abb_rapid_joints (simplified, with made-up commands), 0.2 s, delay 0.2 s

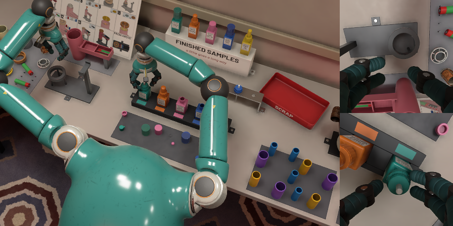R joints 142 22 -81 68 109 -92 -41, 494 134 107, -2 1 -100, -47 88 2, 33, tips 0 -25 145, 12 25 147, -12 25 147. L joints 150 108 -96 93 -74 108 97, 456 482 183, 0 0 -100, 17 99 0, 28, tips 0 23 146, 12 -22 147, -12 -22 146. Torso joints 283. Base. Camera -477 -301 1520, 52 18 -84, 35 -94 2
T_ROB_R: MoveAbsJ [141.5,21.5,-81.3,68.0,108.7,-91.6,-40.6], v10, fine, tool0;
T_ROB_R: g_MoveTo 33.2;
T_ROB_R: Set_thumb [0.0,-25.5,145.4];
T_ROB_R: Set_index [11.5,24.6,146.5];
T_ROB_R: Set_middle [-11.5,25.0,146.5];
T_ROB_L: MoveAbsJ [150.0,108.4,-96.0,93.0,-74.5,107.8,96.5], v10, fine, tool0;
T_ROB_L: g_MoveTo 28.1;
T_ROB_L: Set_thumb [0.0,23.2,146.0];
T_ROB_L: Set_index [11.5,-22.2,147.0];
T_ROB_L: Set_middle [-11.5,-21.9,146.3];
Set_torso [283.3];
Set_base [0.0,0.0,0.0];

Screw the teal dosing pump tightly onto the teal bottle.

T_ROB_R: MoveAbsJ [139.6,20.7,-77.5,67.2,105.5,-94.2,-93.9], v80, fine, tool0;
T_ROB_R: Set_thumb [0.0,-25.3,145.4];
T_ROB_R: Set_index [11.5,25.4,146.5];
T_ROB_R: Set_middle [-11.5,25.6,146.4];
T_ROB_L: MoveAbsJ [150.1,108.4,-95.9,93.0,-74.5,107.9,96.5], v10, fine, tool0;
T_ROB_L: g_MoveTo 28.3;
T_ROB_L: Set_thumb [0.0,23.2,145.9];
T_ROB_L: Set_index [11.5,-21.8,147.0];
T_ROB_L: Set_middle [-11.5,-22.0,146.2];
Set_torso [282.4];
Set_base [-0.1,-0.1,0.0];
